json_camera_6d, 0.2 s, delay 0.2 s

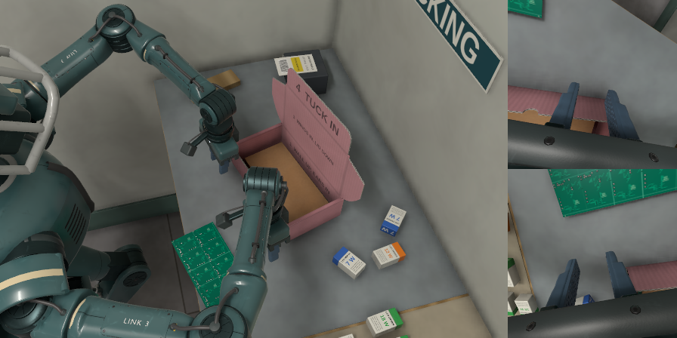R 30 169 1079, 6 68 73, -48 -62 62, 35. L -84 -17 1224, -4 54 84, -48 -75 46, 35. Base. Camera 1821, -1 -61 -80
{"right": {"position": [0.030, 0.169, 1.079], "rotation": [-0.873, 0.391, -0.291, -0.483, -0.618, 0.620], "gripper": 0.035}, "left": {"position": [-0.084, -0.017, 1.224], "rotation": [-0.876, 0.384, -0.290, -0.480, -0.750, 0.455], "gripper": 0.035}, "base": [0.000, 0.000, 0.000]}

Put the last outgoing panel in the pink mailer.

{"right": {"position": [-0.006, 0.265, 1.043], "rotation": [-0.873, 0.386, -0.297, -0.482, -0.601, 0.638], "gripper": 0.035}, "left": {"position": [-0.145, 0.061, 1.204], "rotation": [-0.877, 0.385, -0.289, -0.478, -0.765, 0.432], "gripper": 0.035}, "base": [0.000, 0.000, 0.000]}
